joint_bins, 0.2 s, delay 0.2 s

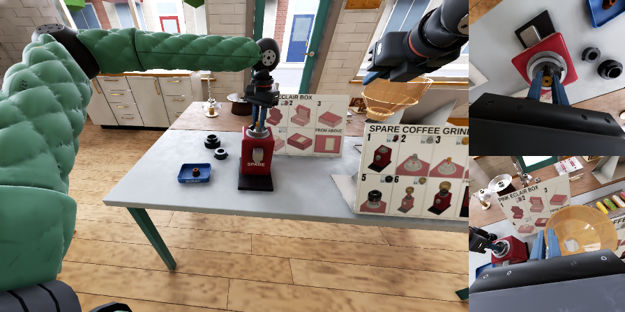R joints 92 54 -52 135 -114 103 67, 627 -216 400, 80 3 -60, 3 -100 0, 7. L joints 116 34 -101 109 111 -87 41, 690 51 231, 0 0 -100, 52 85 0, 19. Torso joints 505. Camera 146 18 479, 78 18 -60, 22 -98 0

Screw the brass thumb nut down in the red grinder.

128 128 128 128 128 128 128 0 121 129 137 128 124 123 49 1 128
